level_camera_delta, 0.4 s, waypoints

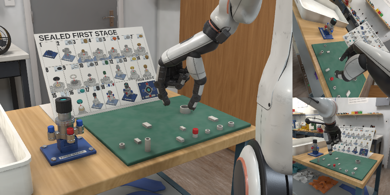R 88 285 808, 2 100 8, -92 -2 39, 29, tips 22 32 177, 22 102 178, 9 61 105, -14 57 94, -30 55 85. Base. Camera 406, 0 32 95, 100 0 0

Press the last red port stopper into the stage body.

R555554515490488501500t500500500i500500500m500501500r500500500l500500500 B500500500
